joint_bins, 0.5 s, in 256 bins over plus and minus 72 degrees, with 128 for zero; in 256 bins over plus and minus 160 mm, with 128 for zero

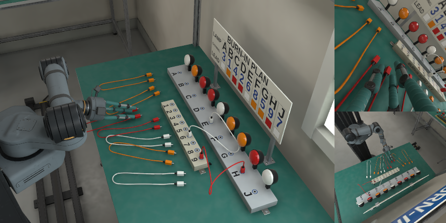R joints 51 -117 85 87 115 -78 103, 552 95 837, 84 -37 -41, 38 -16 91, 30. Torso joints 817. Base. Camera -146 -888 1945, 50 54 -68, 72 -69 -2

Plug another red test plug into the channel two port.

132 126 130 131 120 129 133 60 128 128 128 128
